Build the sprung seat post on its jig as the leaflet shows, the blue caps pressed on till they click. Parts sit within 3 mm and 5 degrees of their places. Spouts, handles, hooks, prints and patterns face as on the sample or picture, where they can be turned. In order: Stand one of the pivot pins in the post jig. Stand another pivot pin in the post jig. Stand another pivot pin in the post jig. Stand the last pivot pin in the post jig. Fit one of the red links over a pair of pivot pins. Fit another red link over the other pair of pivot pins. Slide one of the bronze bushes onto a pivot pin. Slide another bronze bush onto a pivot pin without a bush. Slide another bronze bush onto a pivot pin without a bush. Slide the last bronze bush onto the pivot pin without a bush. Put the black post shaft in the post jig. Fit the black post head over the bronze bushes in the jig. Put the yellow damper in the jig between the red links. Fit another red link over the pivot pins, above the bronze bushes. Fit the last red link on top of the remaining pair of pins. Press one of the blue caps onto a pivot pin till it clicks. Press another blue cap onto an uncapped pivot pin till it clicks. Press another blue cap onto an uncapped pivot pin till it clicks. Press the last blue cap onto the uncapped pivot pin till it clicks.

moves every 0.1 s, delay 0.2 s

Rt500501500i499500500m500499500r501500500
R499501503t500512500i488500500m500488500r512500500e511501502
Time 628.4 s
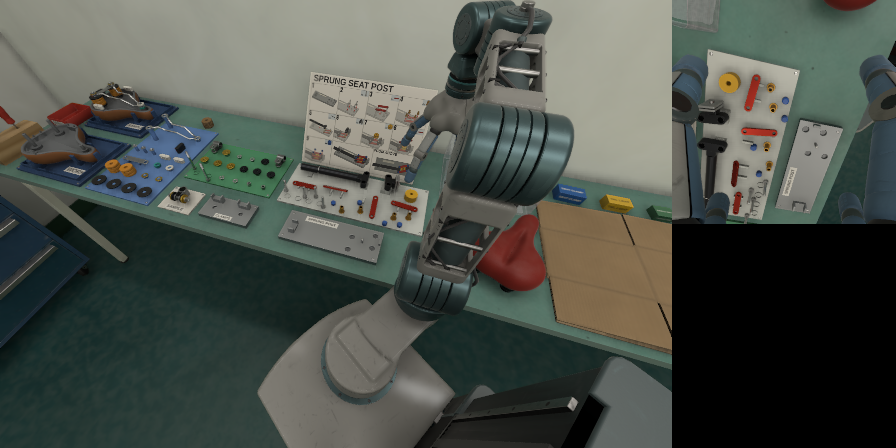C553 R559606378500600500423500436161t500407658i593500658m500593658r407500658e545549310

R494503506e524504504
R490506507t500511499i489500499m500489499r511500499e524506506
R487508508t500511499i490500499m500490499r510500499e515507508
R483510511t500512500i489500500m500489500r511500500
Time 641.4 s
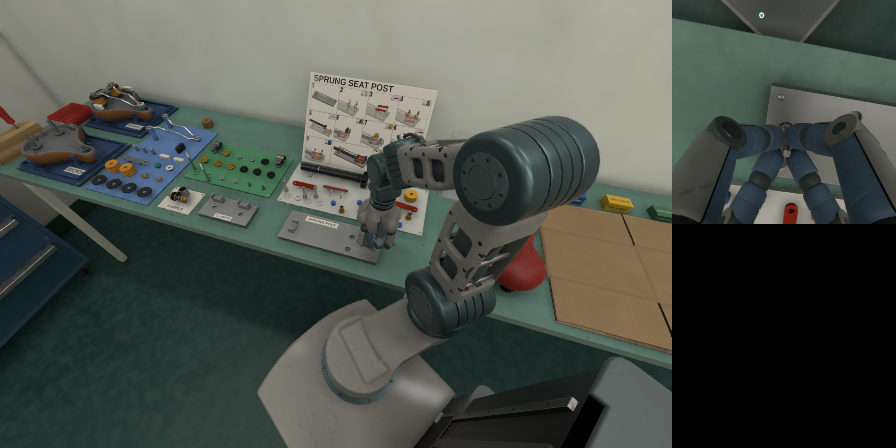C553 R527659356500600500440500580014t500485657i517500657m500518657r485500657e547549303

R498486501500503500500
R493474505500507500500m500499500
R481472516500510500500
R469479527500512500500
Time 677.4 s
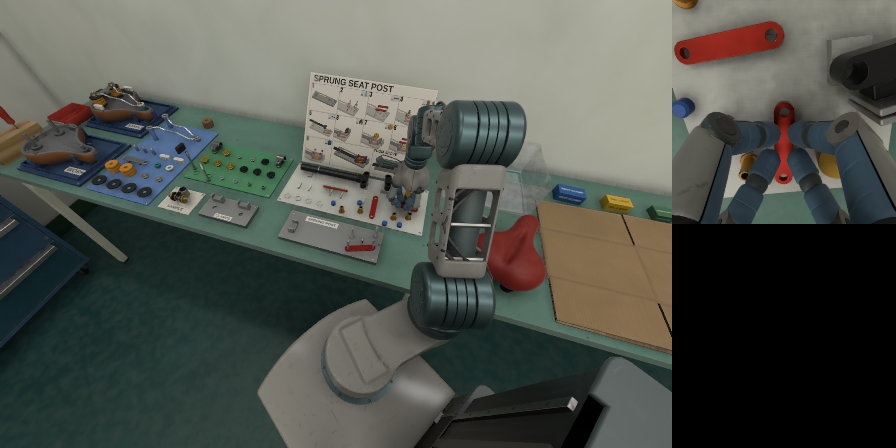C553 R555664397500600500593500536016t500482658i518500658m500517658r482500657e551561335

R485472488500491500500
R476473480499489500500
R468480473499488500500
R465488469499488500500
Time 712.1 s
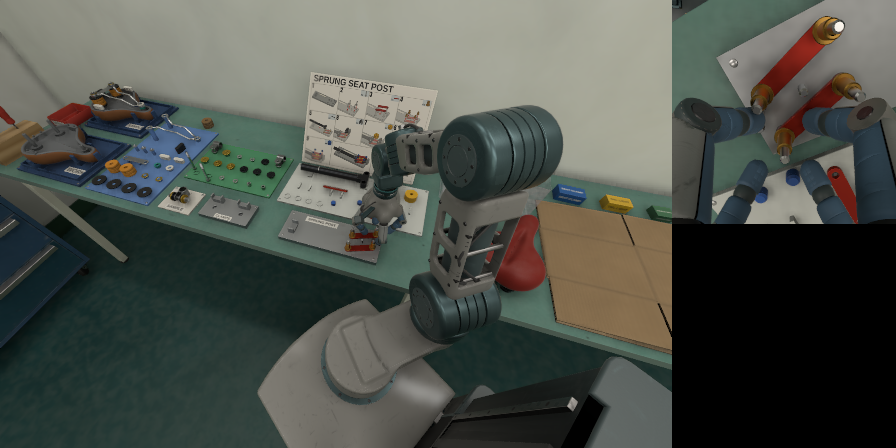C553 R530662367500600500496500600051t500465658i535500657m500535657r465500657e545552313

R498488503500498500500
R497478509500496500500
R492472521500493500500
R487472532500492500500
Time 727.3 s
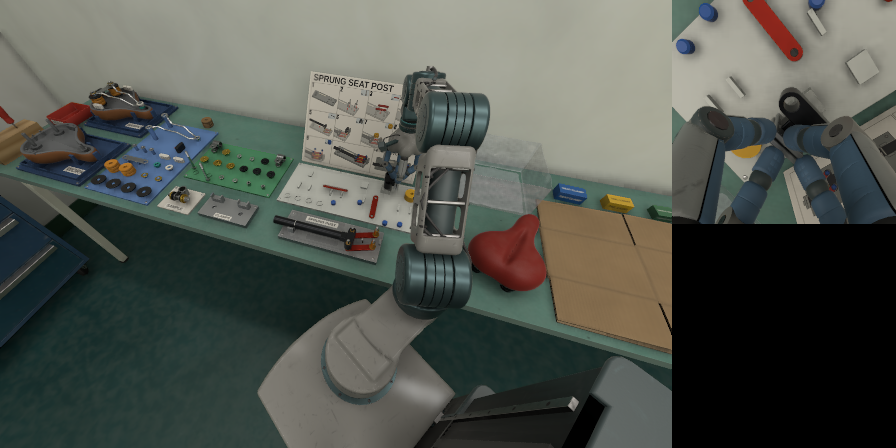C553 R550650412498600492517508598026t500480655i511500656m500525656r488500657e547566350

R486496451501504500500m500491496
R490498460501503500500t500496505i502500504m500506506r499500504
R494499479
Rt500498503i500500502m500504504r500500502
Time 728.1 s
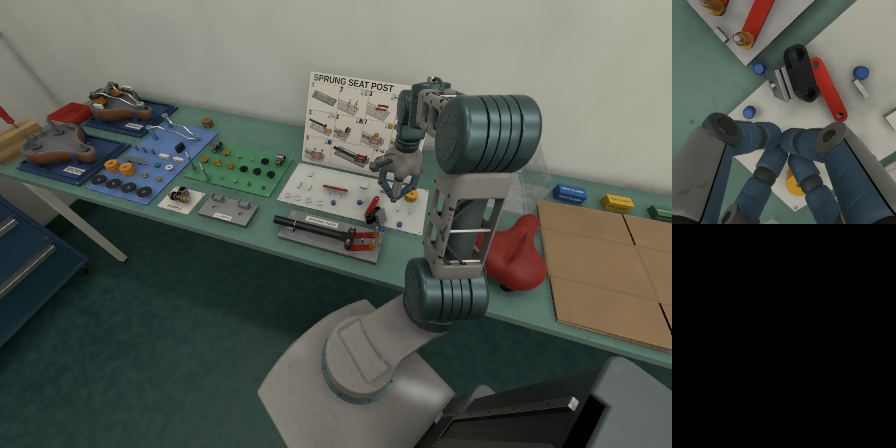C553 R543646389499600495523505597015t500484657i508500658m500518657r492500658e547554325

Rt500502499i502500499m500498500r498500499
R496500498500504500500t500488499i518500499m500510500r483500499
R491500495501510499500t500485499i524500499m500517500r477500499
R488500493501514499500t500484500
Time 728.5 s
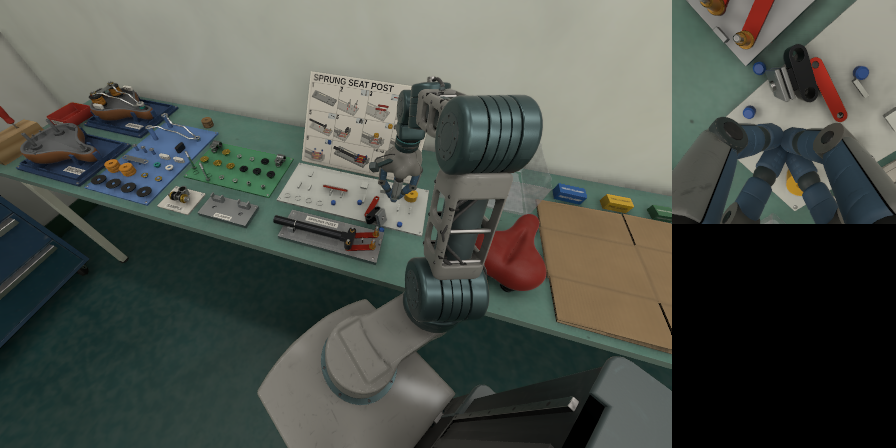C553 R543646388499600496524504597011t500485658i509500658m500516658r490500658e547554324

R488500493501515499500t500491500
R488500493502515500500
R487500493502515500500
R488501493501515500500
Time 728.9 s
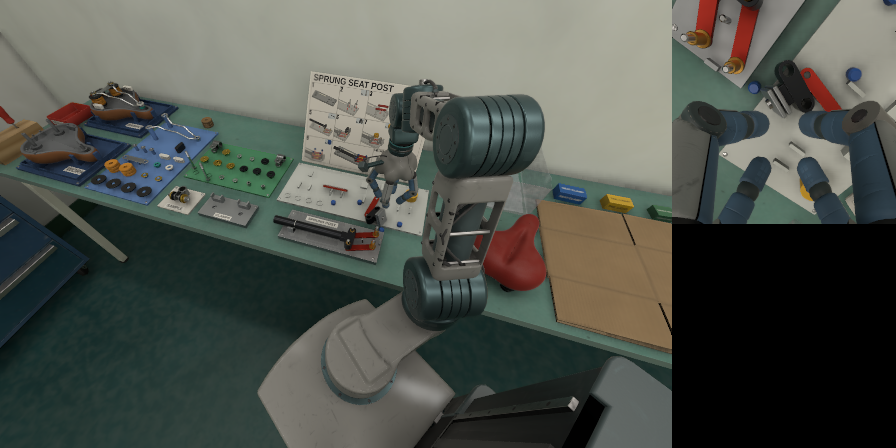C553 R538646385499600498546502589045t500468658i532500658m500532658r469500658e545552321

R488503494501515499500
R492503495501510499500
R497501498500504500500
hold
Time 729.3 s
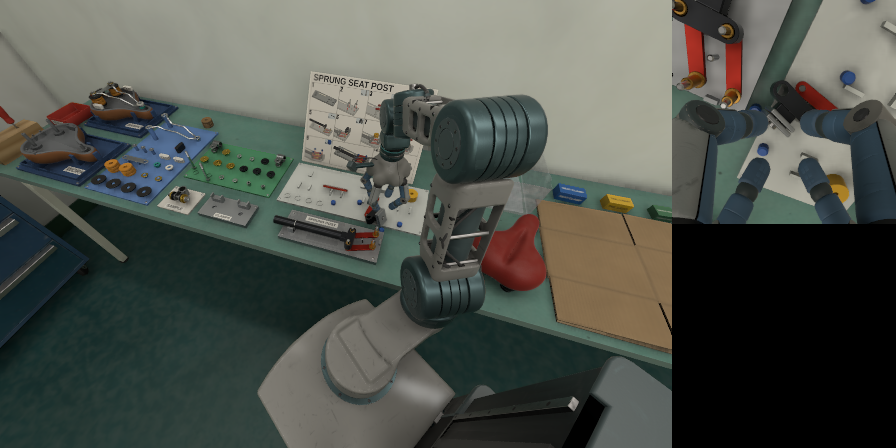C553 R533647383500600500562500579045t500468658i532500658m500532658r468500658e544551319

R500500500
hold
R498503501497500496500
R496507504492500490500
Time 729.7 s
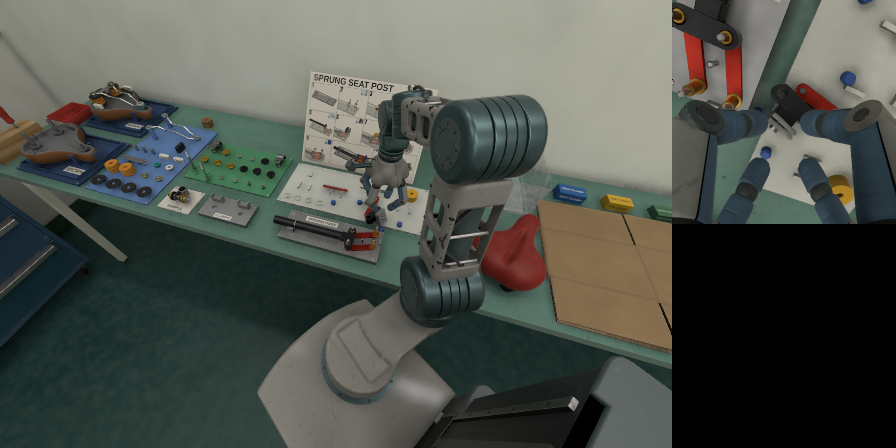C553 R533647383500600500563500578045t500468658i532500658m500532658r468500658e544551319

R494510505489500486500
R495510504489500485500
R497512502490500486500
R499516500491500489500
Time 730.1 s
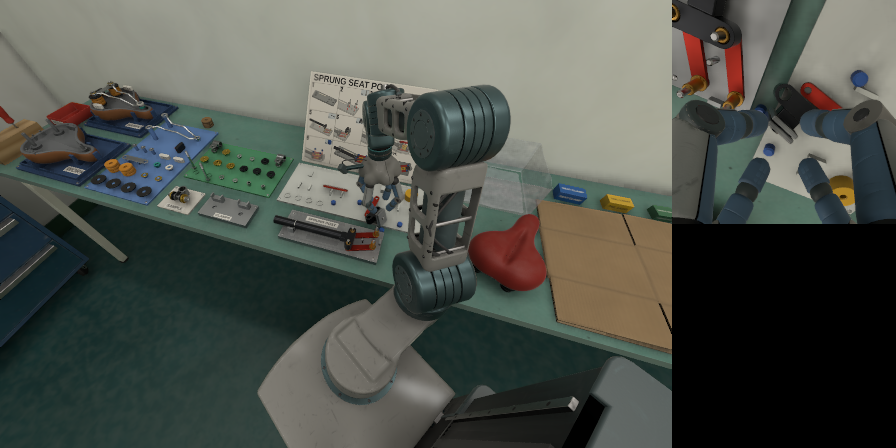C553 R532650384514598488563500578046t500468658i532500658m500532658r468500658e538553327

R502518497494500493500
R504516496
R503510497500500499500
hold
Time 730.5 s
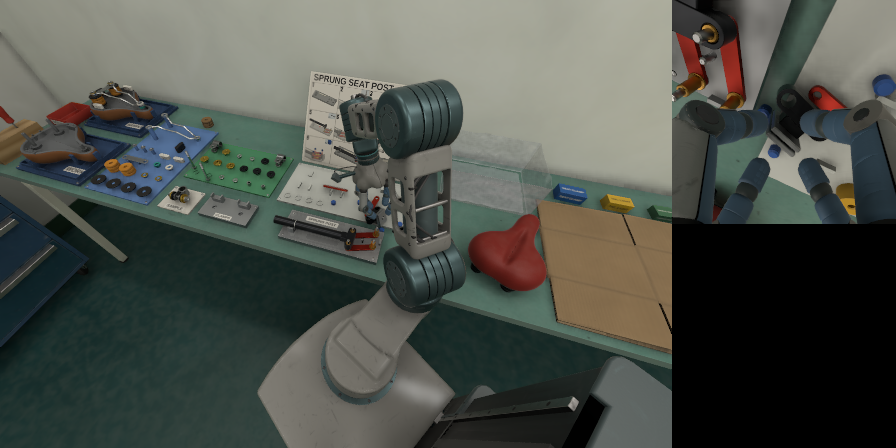C553 R533656383527594478563501578046t500468658i532500658m500532658r468500658e529557339

hold
hold
Rt500505500i495500500m500494500r505500500
hold
Rt500505500i495500500r505500500
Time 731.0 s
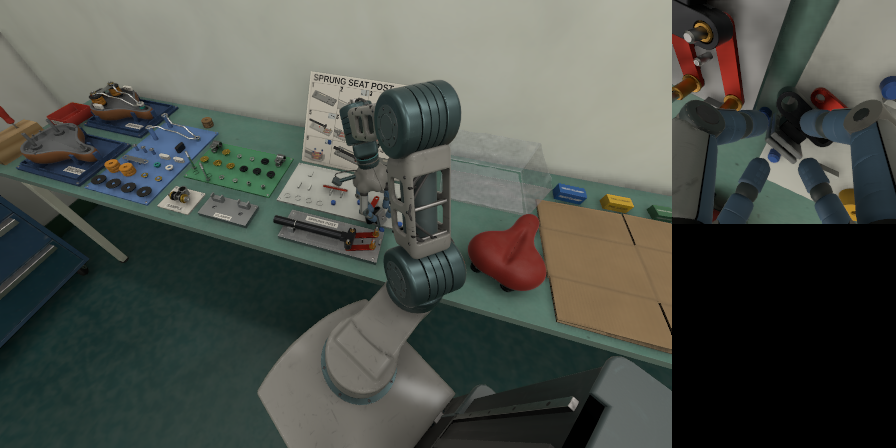C553 R533658383527594478563500578045t500468658i532500658m500532658r468500658e529557340

Rt500505500i495500500m500494500r505500500
Rt500505500i495500500m500494500r505500500
Rt500501500i495500500m500499500r505500500
Rt500500499i495500500r505500500
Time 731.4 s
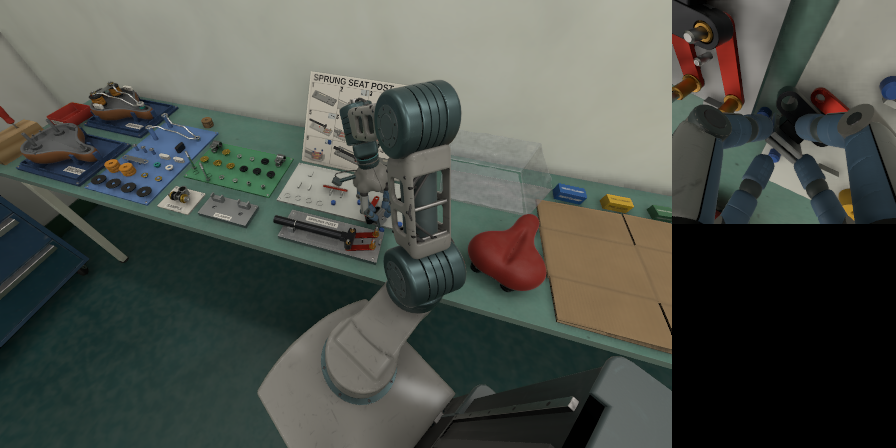C553 R533658383527594478563500578033t500474658i525500658m500526659r475500658e529557340

Ri495500500r505500500
Ri495500500m500499499r505500500
Ri495500500r505500500
Ri495500500r505500500
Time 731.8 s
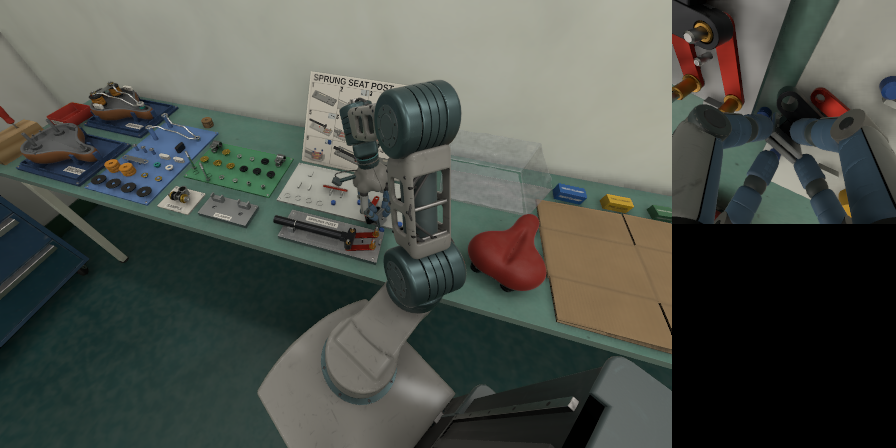C553 R533658383527594478563500578034t500473658i520500658m500527658r481500658e529557340

Ri495500500r506500500
Ri495500500r506500500
Ri495500500r501500500
Rt500505498i493500496m500492497r507500496
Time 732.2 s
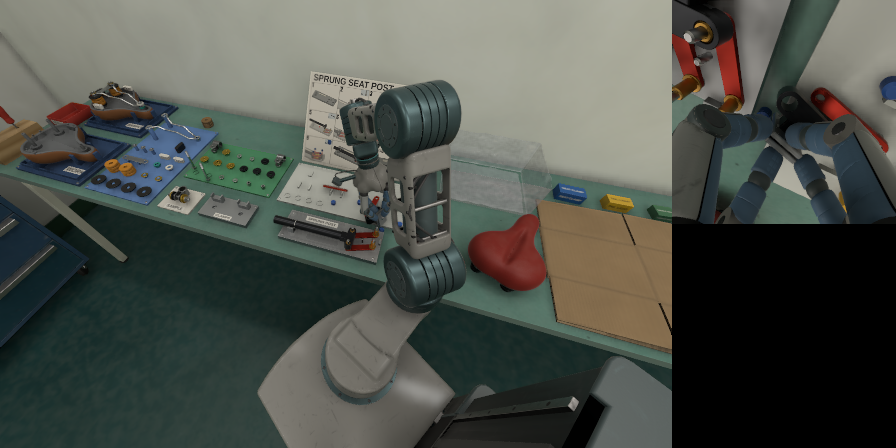C553 R533658383527594478563500578034t500473658i515500658m500527658r485500658e529557340

R500501500t500510495i486500491m500483492r516500490
Rt500513495i482500489m500480491r521500488
Rt500510496i485500491m500483493r517500490
Rm500484493
hold
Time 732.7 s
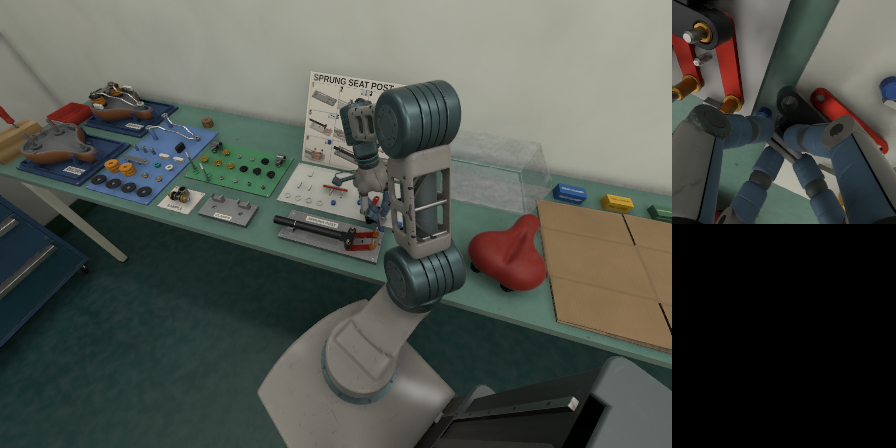C553 R533658383527594478563500578031t500475657i513500657m500525657r487500657e529557340

hold
R501489499502497503500
R501478497503494506500
R502470490504491508500t500510496i484500491m500483492r517500490
R501468485505489509500
R503474476506489510500t500511495i482500489m500481491r520500488
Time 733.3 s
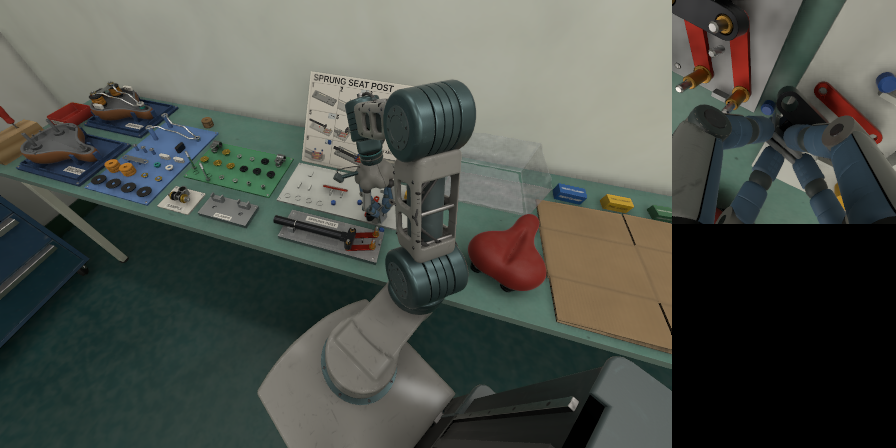C553 R533652382523596482558501581031t500475657i513500657m500525657r487500657e532555335

R504483468505489510500t500513495i480500488m500478490r522500487
R504492464505489510500t500514494i479500487m500477489r523500486
R504499464505489510500
R504506469504490509500
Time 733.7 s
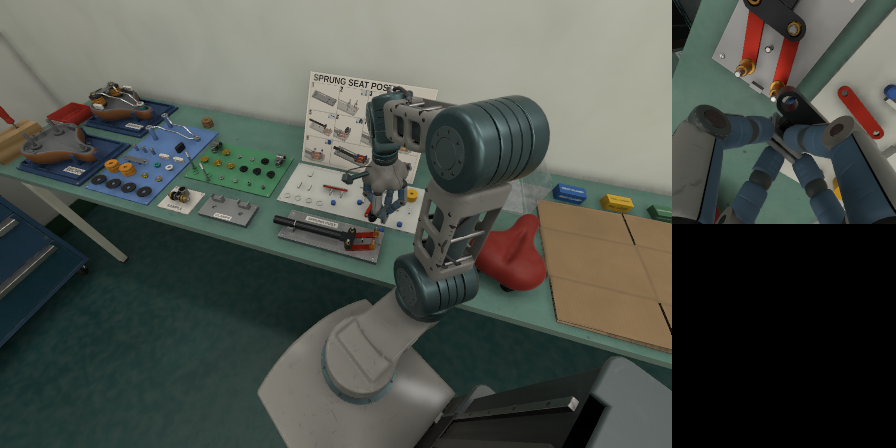C553 R534643371511599494544501590030t500475657i513500657m500525657r487500657e542550314

R503509477503492508500
R501506488501495505500
R500502496
hold
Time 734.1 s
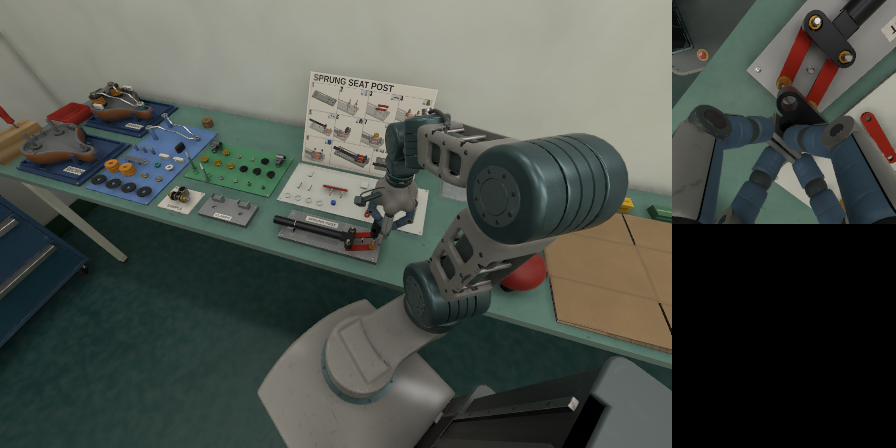C553 R535646360500600501531499595030t500475657i513500657m500525657r487500657e549549296

hold
R500509500
R501518500500500501500
R501519500
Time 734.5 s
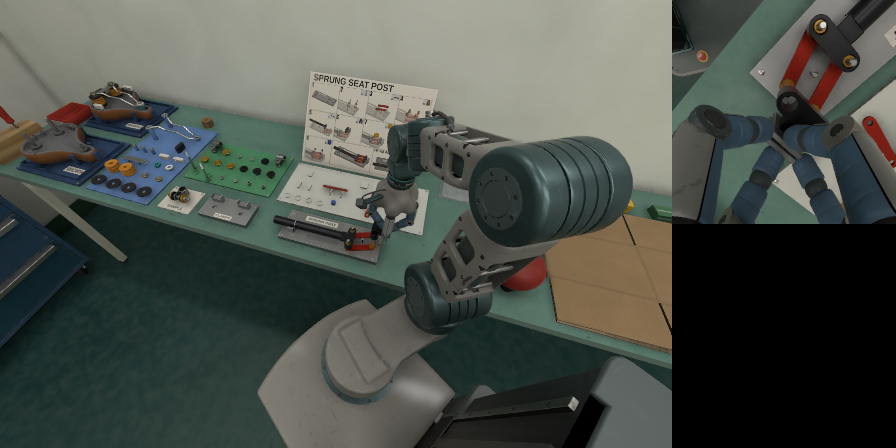C553 R535646359499600500530500595030t500475657i513500657m500525657r487500657e549549296

R501514500
R500513500
R501514500
R501509500
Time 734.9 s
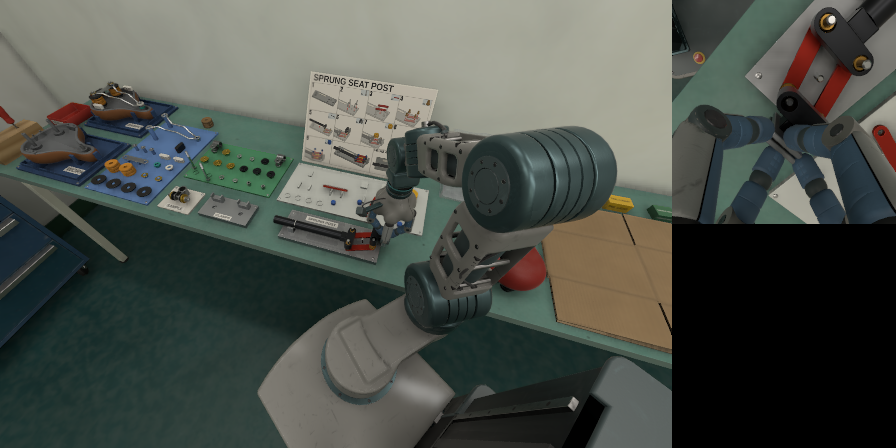C553 R535654359498600500530500595030t500475657i513500657m500525657r487500657e548549300

R500503499
hold
hold
R500500500
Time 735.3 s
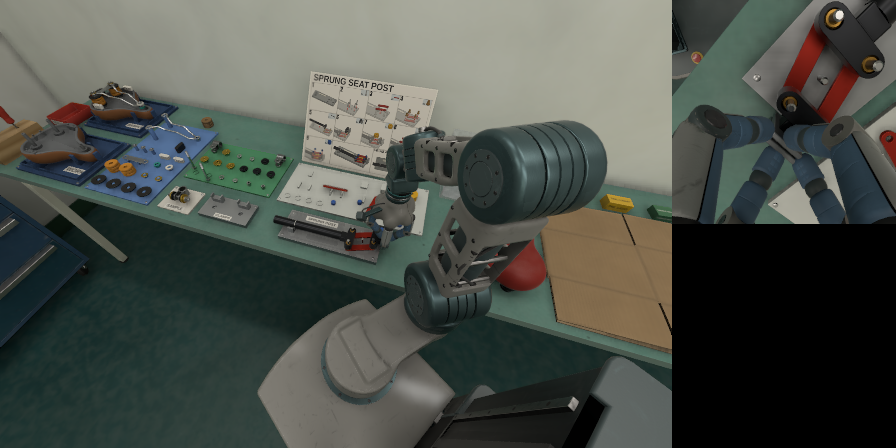C553 R535657359498600500530500595030t500475657i513500657m500525657r487500657e548549302

hold
hold
hold
Rt500511495i482500489m499481491r520500488
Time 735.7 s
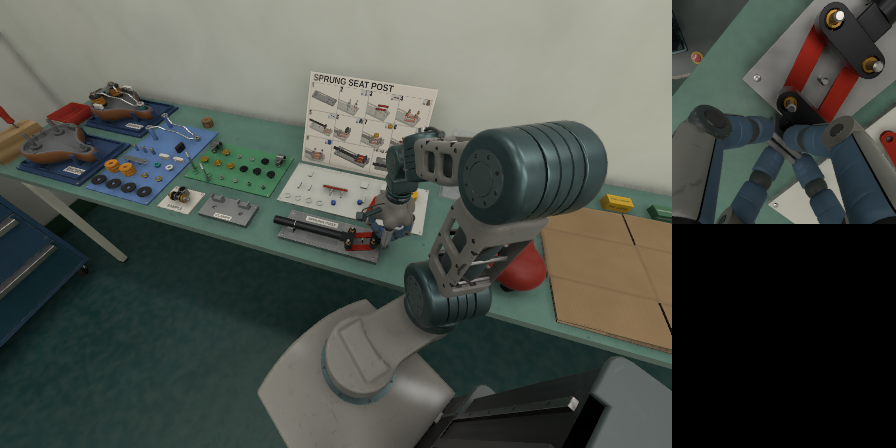C553 R535657359498600500530500595030t500475657i513500657m500525657r487500657e548549302

Rt500505498i492500496m500492497r509500496
Rt500499500i501500500m500501500r499500500
Rt500497500i503500500m500503500r497500500
Rt500496500i505500500m500504500r496500500
Rt500491500i518500500m500508500r482500499
Rt500493500i516500500m500506500r484500499
